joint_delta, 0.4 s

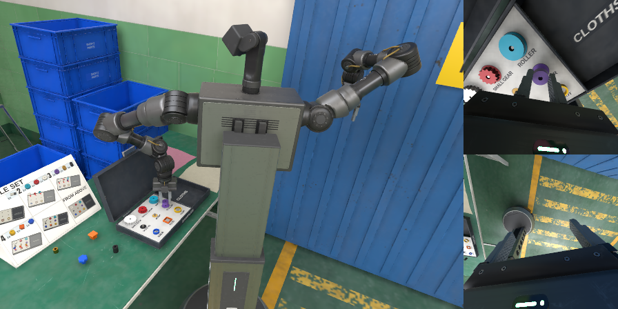R joints -11 126 12 120 -69 29 133, 374 -492 1299, 0 0 -100, -1 -100 0, 110. L joints 42 59 -102 124 -51 -48 -33, 215 340 870, 0 0 -100, 12 -99 0, 30. Torso joints 933. Base. Camera -997 122 1845, 87 -6 -50, -3 -100 8

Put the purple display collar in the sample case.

L491496501485516501483470 B500500500
